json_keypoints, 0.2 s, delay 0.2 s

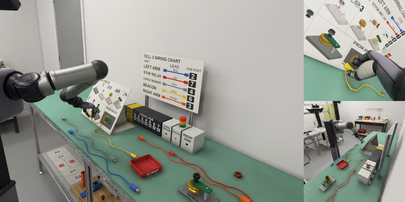R 438 -214 94, 27 -4 -96, 54 -82 19, 10, tips 13 26 105, 18 48 106, 3 48 105, -11 43 103. Base. Camera -615 -788 585, 93 17 -32, 20 -98 4
{"arm": {"points": [404.8, -209.5, 209.0, 429.5, -202.1, 90.9, 445.6, -226.4, 96.4], "thumb": [13.2, 25.9, 104.8], "index": [17.7, 47.8, 106.1], "middle": [3.2, 48.4, 104.6], "ring": [-11.0, 43.1, 102.6]}, "base": [0.0, 0.0, 0.000]}

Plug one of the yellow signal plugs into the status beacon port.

{"arm": {"points": [406.6, -206.9, 208.8, 433.7, -203.8, 91.6, 444.5, -220.1, 95.3], "thumb": [14.6, 45.3, 98.0], "index": [16.9, 35.5, 100.8], "middle": [3.4, 44.6, 102.6], "ring": [-9.7, 40.4, 100.9]}, "base": [-12.8, -17.1, -0.002]}
